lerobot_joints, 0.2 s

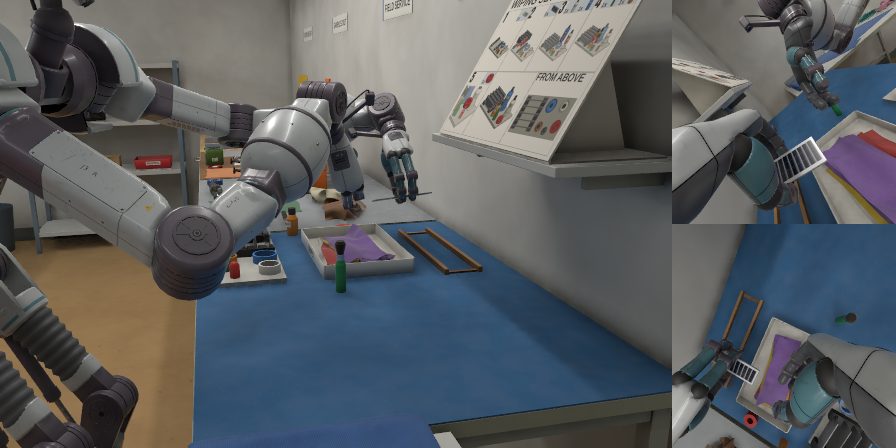R joints 84 7 -56 101 59 -91 149, 650 285 196, -10 90 -43, 28 -39 -88, 28, tips 21 34 153, 30 82 155, 6 82 155. L joints 78 62 -45 86 116 -65 -68, 766 371 152, 18 -23 -95, -27 92 -28, 48, tips 22 -23 153, 29 -91 155, 6 -92 154. Torso joints 419. Base. Camera 847 -1097 455, -16 96 -25, 99 16 -2
{"right_j1.pos": 83.8, "right_j2.pos": 6.9, "right_j3.pos": -55.6, "right_j4.pos": 100.8, "right_j5.pos": 59.0, "right_j6.pos": -91.1, "right_j7.pos": 149.4, "right_grip.pos": 23, "right_thumb_x.pos": 21.2, "right_thumb_y.pos": 33.9, "right_thumb_z.pos": 153.2, "right_index_x.pos": 29.9, "right_index_y.pos": 82.1, "right_index_z.pos": 154.6, "right_middle_x.pos": 5.9, "right_middle_y.pos": 82.0, "right_middle_z.pos": 154.7, "left_j1.pos": 78.0, "left_j2.pos": 61.7, "left_j3.pos": -44.6, "left_j4.pos": 85.7, "left_j5.pos": 115.6, "left_j6.pos": -64.8, "left_j7.pos": -67.5, "left_grip.pos": 41, "left_thumb_x.pos": 21.6, "left_thumb_y.pos": -23.2, "left_thumb_z.pos": 153.4, "left_index_x.pos": 29.3, "left_index_y.pos": -91.4, "left_index_z.pos": 154.6, "left_middle_x.pos": 5.7, "left_middle_y.pos": -92.3, "left_middle_z.pos": 154.2, "t1.pos": 418.9, "forward.pos": 0.0, "left.pos": 0.0, "turn_left.pos": 0.0}

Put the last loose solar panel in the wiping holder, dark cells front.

{"right_j1.pos": 83.8, "right_j2.pos": 6.9, "right_j3.pos": -55.6, "right_j4.pos": 100.9, "right_j5.pos": 58.9, "right_j6.pos": -91.1, "right_j7.pos": 149.5, "right_grip.pos": 23, "right_thumb_x.pos": 21.4, "right_thumb_y.pos": 34.3, "right_thumb_z.pos": 153.2, "right_index_x.pos": 29.4, "right_index_y.pos": 81.4, "right_index_z.pos": 154.7, "right_middle_x.pos": 5.5, "right_middle_y.pos": 81.4, "right_middle_z.pos": 154.7, "left_j1.pos": 73.9, "left_j2.pos": 65.5, "left_j3.pos": -42.3, "left_j4.pos": 90.4, "left_j5.pos": 120.6, "left_j6.pos": -61.6, "left_j7.pos": -69.9, "left_grip.pos": 28, "left_thumb_x.pos": 21.7, "left_thumb_y.pos": -28.6, "left_thumb_z.pos": 152.9, "left_index_x.pos": 29.2, "left_index_y.pos": -87.8, "left_index_z.pos": 154.1, "left_middle_x.pos": 5.7, "left_middle_y.pos": -91.5, "left_middle_z.pos": 154.1, "t1.pos": 419.3, "forward.pos": 0.1, "left.pos": 0.1, "turn_left.pos": 0.0}
